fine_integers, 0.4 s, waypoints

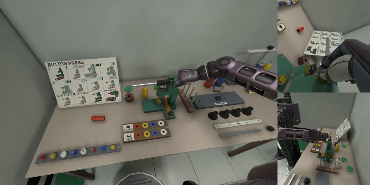R 487 -250 216, 38 26 -89, 1 96 29, 0, tips 15 36 105, 14 43 105, 6 37 53, -9 36 47, -18 35 43. Base. Camera 120 -14 602, 67 -9 -74, -14 -99 0
48715,-25005,21633,963,27302,3978,0,1504,3595,10477,1405,4299,10470,562,3741,5275,-880,3577,4708,-1843,3523,4268,0,0,0

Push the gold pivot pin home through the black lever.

50062,-25181,21478,1095,27178,3910,0,1444,4981,9948,1628,3326,10017,558,3686,5332,-898,3599,4708,-1812,3525,4259,-10,0,-2
